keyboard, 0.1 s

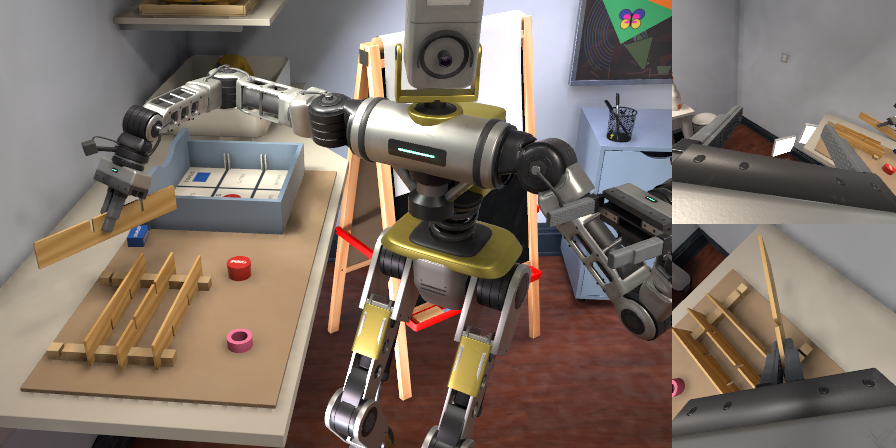R -456 699 1292, -36 84 -41, -76 -1 65, 4. L 318 490 856, -91 7 -41, -41 1 91, 110. Base. Camera 859, -1 48 88, 100 1 0

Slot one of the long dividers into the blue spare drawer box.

R> d6 r4 w21 e7 x4
